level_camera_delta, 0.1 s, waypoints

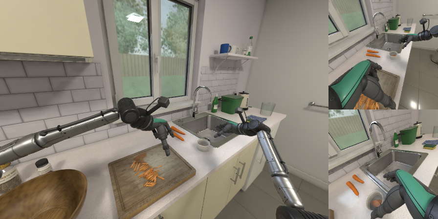R 320 346 601, -68 64 35, 46 0 89, 96, tips 15 -12 123, 21 105 124, 4 106 125, -13 106 122, -28 104 102. L 25 269 378, 47 88 -11, -22 0 -97, 71, tips 15 12 123, 15 -104 124, 6 -43 74, -9 -40 65, -21 -39 59. Camera 492, 0 32 95, 100 0 0

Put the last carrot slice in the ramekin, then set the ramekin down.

done
